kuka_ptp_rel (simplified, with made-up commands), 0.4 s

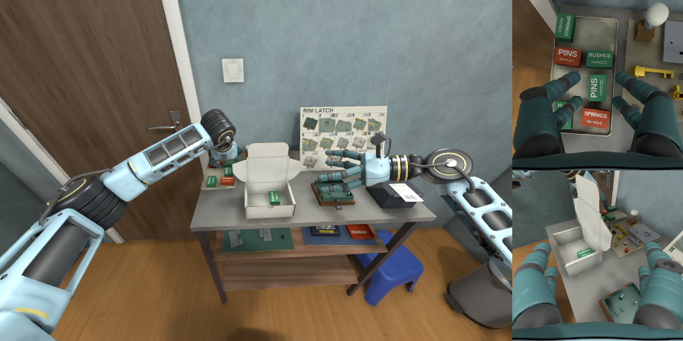R joints 44 52 -27 102 -67 62 -133, 536 -138 145, 30 89 -34, 95 -32 0, 112, tips 19 -66 131, 19 66 131, -19 66 131, -19 -66 131. L joints 81 32 -67 84 -130 90 -31, 649 185 72, 54 13 -83, 24 -97 0, 42, tips 19 29 131, 19 -29 131, -19 -29 131, -19 28 131. Torso joints 451. Base. Camera 140 10 429, 79 10 -61, 13 -99 0

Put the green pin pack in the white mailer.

L: PTP_REL {A1 -2.49, A2 0.45, A3 -1.29, A4 -0.42, A5 -1.73, A6 -3.64, A7 0.17}
L: GRIP(39.5)
L: SET_thumb({thumb_x 0.0, thumb_y 0.9, thumb_z 1.0})
L: SET_index({index_x 0.0, index_y -2.5, index_z 0.9})
L: SET_middle({middle_x 0.0, middle_y -1.6, middle_z 0.6})
L: SET_ring({ring_x 0.0, ring_y 2.7, ring_z 1.3})
